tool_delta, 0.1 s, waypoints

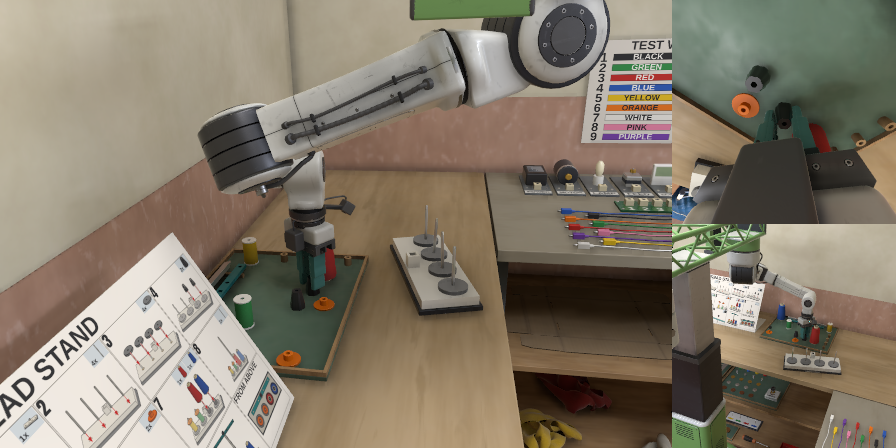R -69 511 969, 0 100 0, -68 0 74, 23. Base. Camera 548, -2 38 93, 100 4 0

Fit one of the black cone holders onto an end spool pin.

R500500484500501501477 B500500500
